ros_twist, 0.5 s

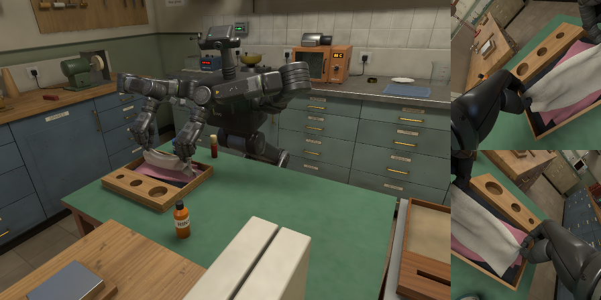R 527 -81 90, -1 0 -100, 99 12 -1, 0, tips 15 39 124, 18 53 125, 6 45 63, -10 43 56, -22 42 51. L 523 116 88, -2 0 -100, -100 8 2, 0, tips 16 -40 123, 18 -55 124, 7 -45 63, -10 -43 56, -22 -42 51. Base. Camera 1165 741 556, -73 -52 -45, -56 83 -5

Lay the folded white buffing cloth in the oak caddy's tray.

right_twist: {linear: {x: 0.097, y: 0.001, z: -0.076}, angular: {x: -0.01, y: -0.01, z: 0.00}}
right_gripper: {position: 0.000}
right_thumb: {thumb_x: 0.000, thumb_y: 0.000, thumb_z: 0.000}
right_index: {index_x: 0.000, index_y: 0.000, index_z: 0.000}
right_middle: {middle_x: 0.000, middle_y: 0.000, middle_z: 0.000}
right_ring: {ring_x: 0.000, ring_y: 0.000, ring_z: 0.000}
right_little: {little_x: 0.000, little_y: 0.000, little_z: 0.000}
left_twist: {linear: {x: 0.094, y: 0.001, z: -0.076}, angular: {x: 0.00, y: 0.00, z: 0.00}}
left_gripper: {position: 0.000}
left_thumb: {thumb_x: 0.000, thumb_y: 0.000, thumb_z: 0.000}
left_index: {index_x: 0.000, index_y: 0.000, index_z: 0.000}
left_middle: {middle_x: 0.000, middle_y: 0.000, middle_z: 0.000}
left_ring: {ring_x: 0.000, ring_y: 0.000, ring_z: 0.000}
left_little: {little_x: 0.000, little_y: 0.000, little_z: 0.000}
cmd_vel: {linear: {x: 0.000, y: 0.000}, angular: {z: 0.000}}
